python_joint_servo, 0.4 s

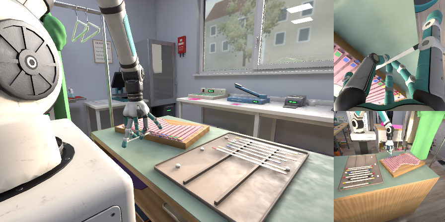R joints -44 29 112 -2 37 -60, 423 344 58, 4 0 -100, -26 97 0, 9, tips 0 -13 147, 106 -35 135, 8 11 147, -7 10 147, -106 -34 135. Torso joints 706. Base. Camera 100 -234 299, 62 75 -21, 77 -64 -2
arm.servo_j([-0.767, 0.512, 1.953, -0.034, 0.646, -1.039])
arm.gripper.move(0.009)
arm.move_thumb(0.000, -0.013, 0.147)
arm.move_index(0.106, -0.035, 0.135)
arm.move_middle(0.008, 0.011, 0.147)
arm.move_ring(-0.007, 0.010, 0.147)
arm.move_little(-0.106, -0.034, 0.135)
torso.move(0.706)
base.move(0.000, 0.000, 0.000)

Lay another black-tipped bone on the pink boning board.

arm.servo_j([-0.774, 0.520, 1.945, -0.027, 0.646, -1.050])
arm.gripper.move(0.000)
arm.move_thumb(0.000, -0.010, 0.145)
arm.move_index(0.109, -0.035, 0.133)
arm.move_middle(0.007, 0.009, 0.146)
arm.move_ring(-0.006, 0.007, 0.146)
arm.move_little(-0.105, -0.034, 0.135)
